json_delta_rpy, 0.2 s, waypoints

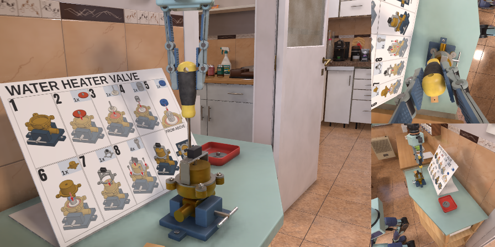R 498 192 1104, 0 0 -100, -95 -30 0, 31. Base. Camera 240 718 1157, 44 -87 -23, -90 -44 -3

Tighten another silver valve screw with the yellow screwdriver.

{"arm": {"position": {"x": 0.3, "y": 0.2, "z": -3.0}, "rotation": {"roll": 0.0, "pitch": 0.0, "yaw": -1.8}, "grip": 0.16}, "base": {"forward": -0.1, "left": 0.1, "turn_left": 0.0}}
